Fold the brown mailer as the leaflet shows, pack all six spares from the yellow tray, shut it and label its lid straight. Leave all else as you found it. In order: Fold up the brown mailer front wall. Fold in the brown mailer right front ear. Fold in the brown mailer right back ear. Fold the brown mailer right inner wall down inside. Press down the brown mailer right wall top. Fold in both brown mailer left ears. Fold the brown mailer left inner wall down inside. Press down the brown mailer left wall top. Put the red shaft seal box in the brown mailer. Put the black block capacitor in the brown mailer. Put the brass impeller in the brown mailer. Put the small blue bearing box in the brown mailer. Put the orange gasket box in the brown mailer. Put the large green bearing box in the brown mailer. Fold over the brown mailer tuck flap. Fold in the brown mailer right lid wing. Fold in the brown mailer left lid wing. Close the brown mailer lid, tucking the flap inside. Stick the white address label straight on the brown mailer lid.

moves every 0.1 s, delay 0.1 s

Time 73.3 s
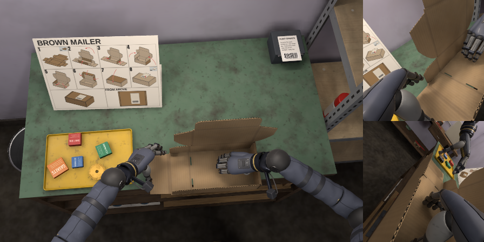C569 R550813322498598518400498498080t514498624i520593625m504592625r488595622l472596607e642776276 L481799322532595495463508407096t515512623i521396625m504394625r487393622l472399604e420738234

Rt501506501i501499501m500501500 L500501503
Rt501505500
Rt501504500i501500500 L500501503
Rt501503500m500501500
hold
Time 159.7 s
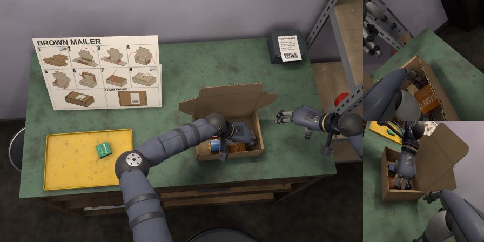C569 R599787352493600505418491557096t515488623i524605624m507606625r490540566l479539560e671760277 L556812346500600500400500491062t514492624i524416626m506415626r490457556l478458551e469738306

L500468500m500500499r500501502l500501501
L500460500t500499500r501504504l501503503
L498460499m501501500r500503510l501502508e493476500
L488465499t501498500r500501506l501501505e486478496
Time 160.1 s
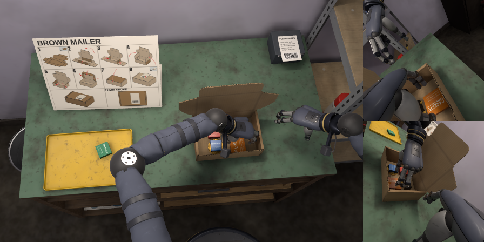C569 R599787352493600505418491557096t515488623i524605624m507606625r490540566l479539560e671760277 L555797346500600500400500491061t515492624i524416626m506415625r490460561l479461555e466729306

L474472498r500500504l500500503e476483490
L451484499500499500500r500500502l500500502e461491480
L431494501500497500500e452498471
L422500501499496500500e451505465
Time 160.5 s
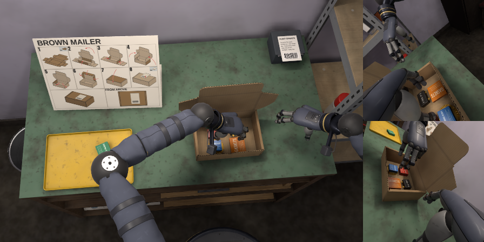C569 R599787352493600505418491557096t515488623i524605624m507606625r490540566l479539560e671760277 L536789346500600501401500488059t515490624i524416626m506416626r490460565l478461559e450724298

L421500501499496500500e455504462
L422502501499497500500e461503462
L422501501500496500500e467501464
L419502498499493501500e470502462
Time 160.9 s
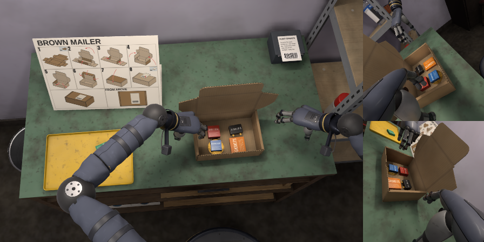C569 R599787352493600505418491557096t515488623i524605624m507606625r490540566l479539560e671760277 L501790346501600501402501482059t515490624i524416626m506416626r490460566l478461559e433726281

L415501496499491501500e473501461
L413502494500490500500e477499462
L414503494500489500500
L416504494500489501500
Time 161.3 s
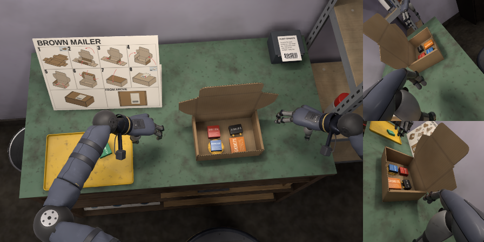C569 R599787352493600505418491557096t515488623i524605624m507606625r490540566l479539560e671760277 L469790344501600500405501470059t515490624i524416626m506416626r490460566l478461559e424726268

L419509494499490501500
L429522495499493500500
L444532496500495500500e502508502
L468524498e502505505
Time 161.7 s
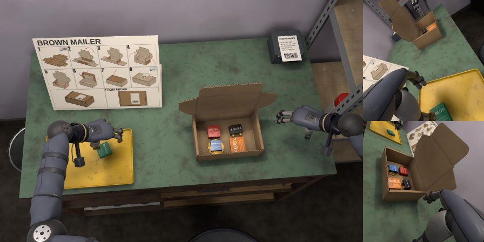C569 R599787352493600505418491557096t515488623i524605624m507606625r490540566l479539560e671760277 L433799342501600500410501457059t515490624i524416626m506416626r490460566l478461559e421730260

Le501503503
hold
hold
L500515498500500501500
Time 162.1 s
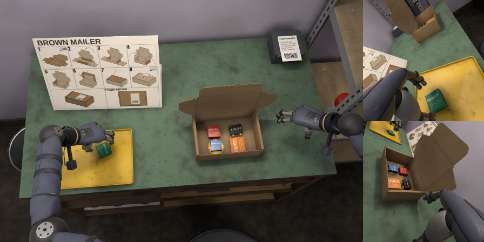C569 R599787352493600505418491557096t515488623i524605624m507606625r490540566l479539560e671760277 L431801342500600500410501457059t515490624i524416626m506416626r490460566l478461559e421730261

L500528497500501501500
L501529498
L501521499500500501500
L501511499
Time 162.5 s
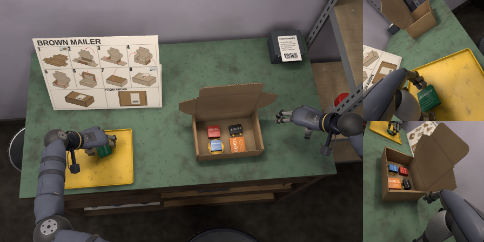C569 R599787352493600505418491557096t515488623i524605624m507606625r490540566l479539560e671760277 L431811341500600500409500458059t515490624i524416626m506416626r490460566l478461559e422734262

hold
Lm500499500
Lt500495500i500504500m500504500
Li500505500m500505500
